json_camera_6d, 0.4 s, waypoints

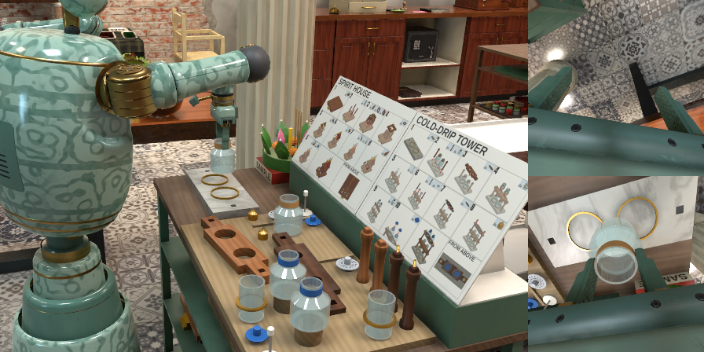R -127 -102 1843, -2 93 37, -34 -35 87, 49. L -568 -292 2007, -2 93 37, -96 -13 26, 110. Base. Camera 1520, 2 -93 -37
{"right": {"position": [-0.127, -0.102, 1.843], "rotation": [-0.941, 0.106, -0.321, -0.337, -0.352, 0.873], "gripper": 0.049}, "left": {"position": [-0.568, -0.292, 2.007], "rotation": [-0.287, 0.350, -0.892, -0.958, -0.128, 0.258], "gripper": 0.110}, "base": [0.000, 0.000, 0.000]}

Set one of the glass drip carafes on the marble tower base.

{"right": {"position": [-0.153, -0.099, 1.884], "rotation": [-0.941, 0.108, -0.320, -0.337, -0.360, 0.870], "gripper": 0.045}, "left": {"position": [-0.568, -0.292, 2.006], "rotation": [-0.287, 0.350, -0.892, -0.958, -0.127, 0.258], "gripper": 0.110}, "base": [0.000, 0.000, 0.000]}
